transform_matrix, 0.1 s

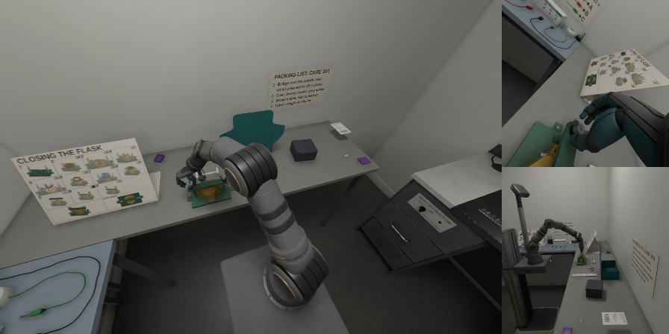R 504 253 112, 0 -1 -100, 30 96 -1, 28, tips 13 19 105, 18 60 105, 4 60 105. Base. Camera 14 134 704, 63 -21 -74, -32 -95 0
matrix: -0.955 0.296 0.003 0.504 0.296 0.955 -0.006 0.253 -0.004 -0.005 -1.000 0.112; gripper: 0.028; thumb: 0.013 0.019 0.105; index: 0.018 0.060 0.105; middle: 0.004 0.060 0.105
base: 0.000 0.000 0.000

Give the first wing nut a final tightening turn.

gripper: 0.023; thumb: 0.013 0.024 0.105; index: 0.018 0.057 0.106; middle: 0.004 0.055 0.105
